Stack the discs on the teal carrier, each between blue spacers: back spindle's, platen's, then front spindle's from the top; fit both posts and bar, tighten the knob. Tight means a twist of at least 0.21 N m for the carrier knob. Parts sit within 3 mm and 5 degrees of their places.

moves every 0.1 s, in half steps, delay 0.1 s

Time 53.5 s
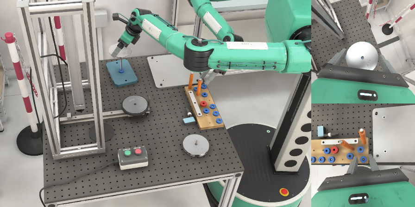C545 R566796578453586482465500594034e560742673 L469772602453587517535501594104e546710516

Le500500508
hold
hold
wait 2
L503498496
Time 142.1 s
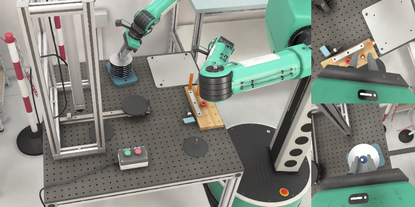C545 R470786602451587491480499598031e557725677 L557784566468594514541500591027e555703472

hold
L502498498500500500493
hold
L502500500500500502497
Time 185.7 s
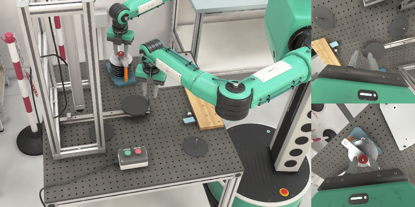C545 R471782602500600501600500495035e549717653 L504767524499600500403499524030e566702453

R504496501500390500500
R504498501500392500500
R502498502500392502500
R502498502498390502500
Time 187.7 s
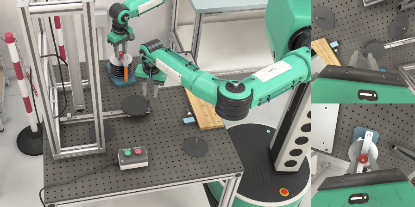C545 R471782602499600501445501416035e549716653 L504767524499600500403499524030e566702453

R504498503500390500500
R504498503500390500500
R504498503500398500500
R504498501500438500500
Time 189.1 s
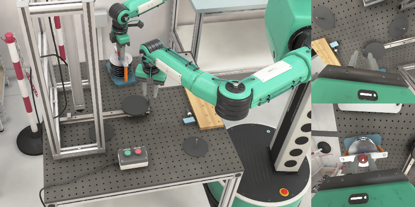C545 R471782602499600502529502404028e549715653 L504767524499600500403499524030e566702453

R504498503500608500500
R504498501500610500500
R504498501500610500500
R504498501500608500500
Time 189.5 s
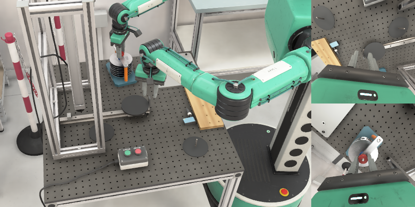C545 R471782602500600501448501414028e549716653 L504767524499600500403499524030e566702453

R504498501500608500500
R504498501500610500500
R504498501500610500500
R504498501500608500500
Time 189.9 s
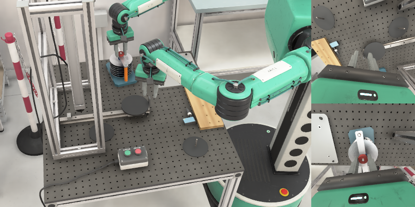C545 R471782602500600501402500481028e549716653 L504767524499600500403499524030e566702453

R504498501500608500500
R502498500500610500500
R502498500500610500500
R502498500500610500500e500498490
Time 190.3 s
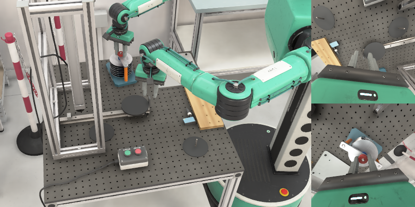C545 R471782602500600501420499560028e549716653 L504767524499600500403499524030e566702453

R502498500500610500500
R502498502500608500500
R502498502500608500500
R502498502500610500500
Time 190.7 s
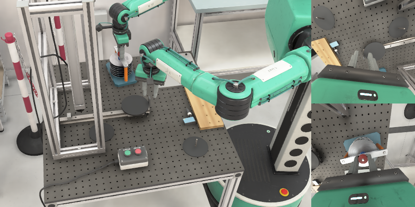C545 R471782602500600501490499600028e549716653 L504767524499600500403499524030e566702453

R502498502500610500500
R502498502500608500500
R502498502500608500500
R502498502500610500500
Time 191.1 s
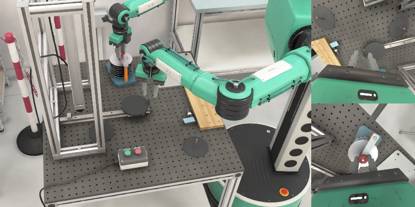C545 R471782602499600501567500574028e549716653 L504767524499600500403499524030e566702453

R502498502500610500500
R502498502500610500500
R502498502500610500500
R504498503500608500500
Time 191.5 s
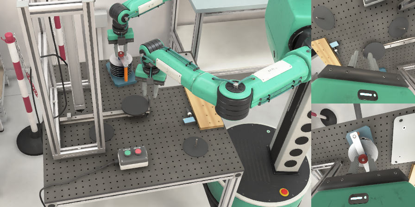C545 R471782602499600501600501500028e549716653 L504767524499600500403499524030e566702453

R504498503500608498500
R504498503500602500514
R504498503500564500507
hold
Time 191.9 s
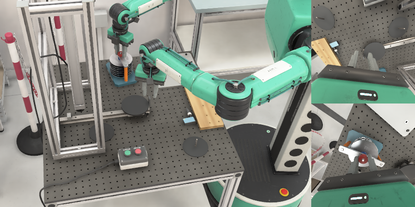C545 R471782602499600501577502436036e549717653 L504767524499600500403499524030e566702453

hold
R502498500500500500500
hold
hold
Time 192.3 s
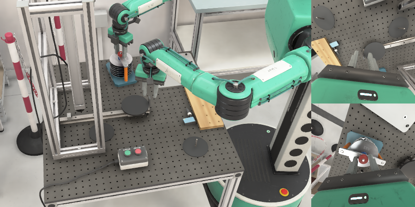C545 R471782602499600501576501435035e549717653 L504767524499600500403499524030e566702453

hold
R504498501500454500500
R504498501500410500500
R502496500500396500500
R502496502500394500500
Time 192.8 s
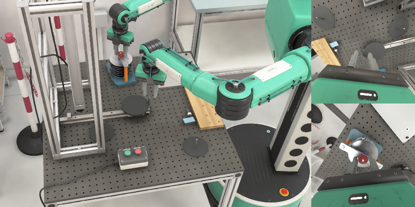C545 R471782602500600502596501474035e549716653 L504767524499600500403499524030e566702453

R504498503500394500500
R504498503498394500500
R504498501498396500500
R502498500500396502500
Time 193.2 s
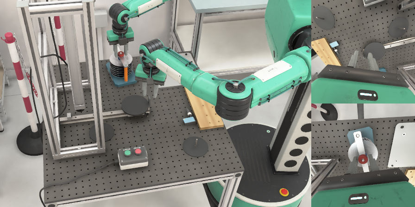C545 R471782602500600501586500552035e549716653 L504767524499600500403499524030e566702453

R502498502500394502500
R504498503500394500500
R504498501500394500500
R502498500500394500500
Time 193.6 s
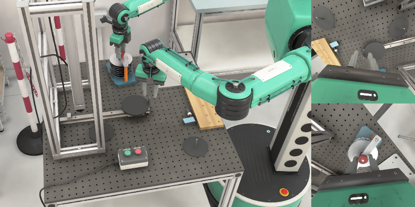C545 R471782602500600501522499598035e549716653 L504767524499600500403499524030e566702453

R502498500500394500500
R504498501500394502500
R504498503500396502500
R504498503500396500500
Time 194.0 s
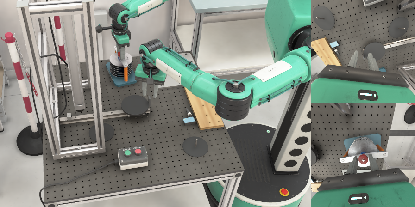C545 R471782602499600501444498583035e549716653 L504767524499600500403499524030e566702453

R504498501500394500500
R502498500500394500500
R502498502500394500500
R504498501500394500500
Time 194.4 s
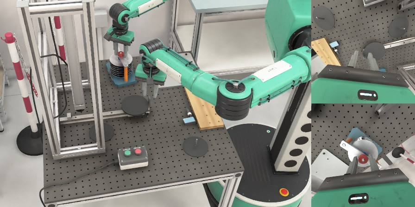C545 R471782602499600501402499517035e549716653 L504767524499600500403499524030e566702453

R504498503500394500500
R504498503500394500500
R502498500500396500500
R502498500500396500500
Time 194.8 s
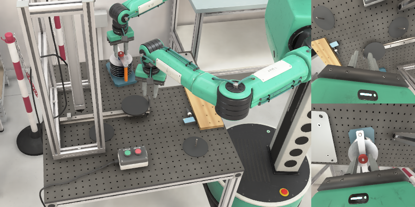C545 R471782602499600501426500433035e549715653 L504767524499600500403499524030e566702453

R504498501500394500500
R504498501500394500500
R504498501500394500500
R502498502500402500500
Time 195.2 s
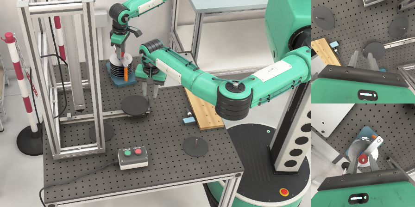C545 R471782602499600501487501401035e549715653 L504767524499600500403499524030e566702453

R502498502500440500500
R504496501500478500500
hold
R504498503500502500465
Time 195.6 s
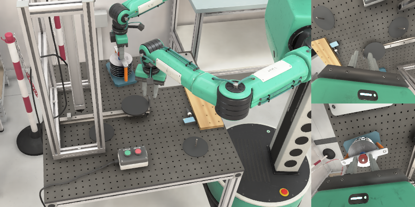C545 R471782602499600501525501403035e549715653 L504767524499600500403499524030e566702453

R502498500500502500500
R502498500
hold
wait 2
R502498502500546500500
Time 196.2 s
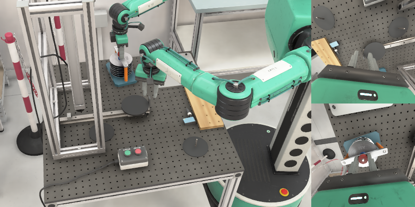C545 R471782602500600501524501403028e549715653 L504767524499600500403499524030e566702453

R502498502500590500500
R502498502500606500500
R502498502500608500500
R502498502500608500500
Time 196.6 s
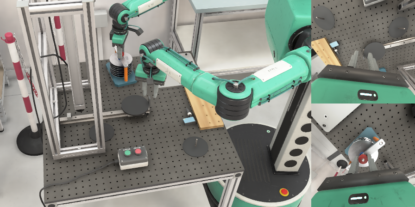C545 R471782602500600501462501408028e549716653 L504767524499600500403499524030e566702453

R502498502500608500500
R502498502500608500500
R502498502500608500500
R502498502500608500500
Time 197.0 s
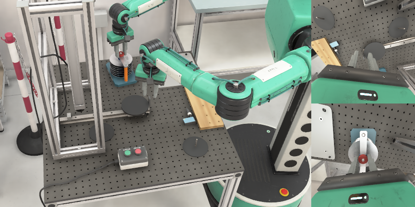C545 R471782602499600501407500464028e549716653 L504767524499600500403499524030e566702453

R504498503500608500500
R504498503500608500500
R504498503500606500500
R504498503500606500500
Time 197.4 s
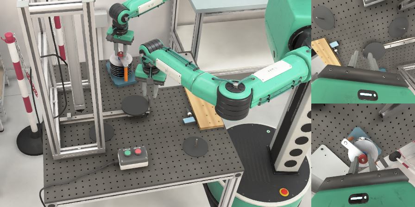C545 R471782602499600501410499544028e549716653 L504768524499600500403499524030e566702453

R504498503500606500500
R504498503500606500500
R504498503500608500500
R504498503500608500500
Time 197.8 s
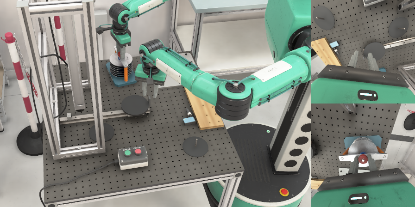C545 R471782602499600501480499598028e549716653 L504767524499600500403499524030e566702453

R504498501500608500500
R502498502500608500500
R502498502500608500500
R504500503500608500500
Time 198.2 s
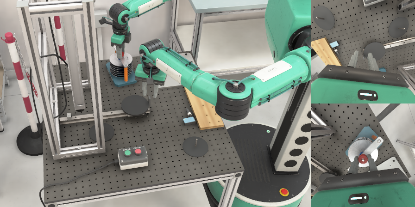C545 R471782602499600501549499587028e549717653 L504767524499600500403499524030e566702453

R504500501500608500500
R504498501500608500500
R504498503500600500500
R502498502500564500500
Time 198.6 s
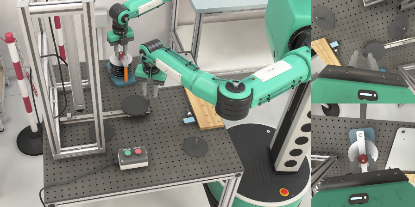C545 R471782602499600501597500525029e549717653 L504767524499600500403499524030e566702453

hold
hold
hold
R504498501500502500516
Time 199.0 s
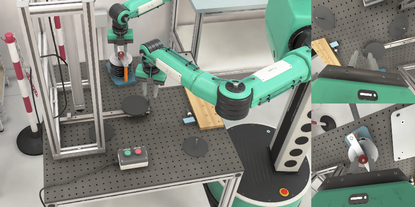C545 R471782602499600502600500507028e549717653 L504767524499600500403499524030e566702453

hold
hold
R502498502
R502492502
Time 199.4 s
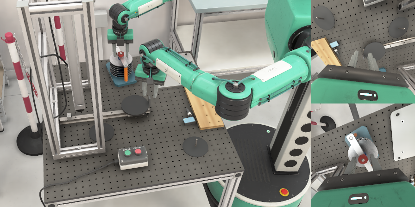C545 R471782602500600502600500506044e549717653 L504767524499600500403499524030e566702453

R504480501
R512462502
R527446508e504470529
R552444513e509468557 Le493510505
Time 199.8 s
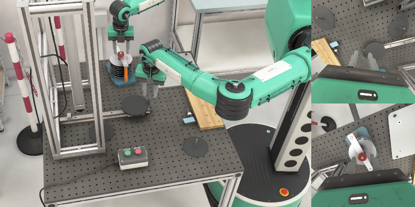C545 R473775603499600502600501506044e549713657 L504767524499600500403499524030e566702453

R582454519
R594466522
R589468523
R572476517
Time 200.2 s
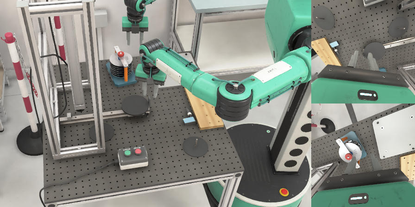C545 R493766607499600501600501506044e554708675 L504767524499600500403499524030e566703453

R549486510
R528492504
R512496502
hold
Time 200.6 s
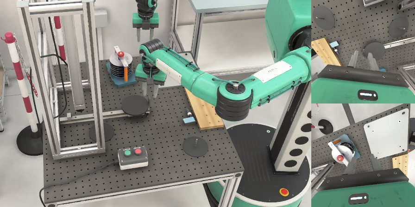C545 R498765608499600501600501506044e556707680 L504767524499600500403499524030e566703453

R502498500500498500500
hold
hold
hold
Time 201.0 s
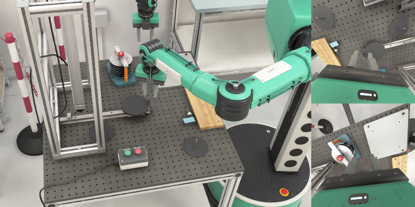C545 R498765608499600501600501507044e556707680 L504767524499600500403499524030e566703453

hold
hold
hold
hold
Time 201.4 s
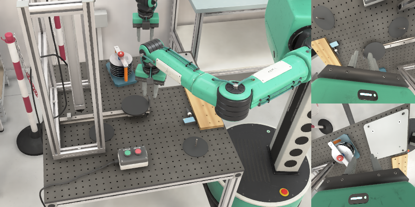C545 R498765608499600501600500507044e556707680 L504767524499600500403499524030e566703453

hold
hold
hold
hold
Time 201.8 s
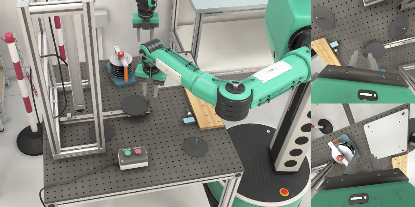C545 R498765608499600501600500507044e556707680 L504767524499600500403499524030e566703453

done
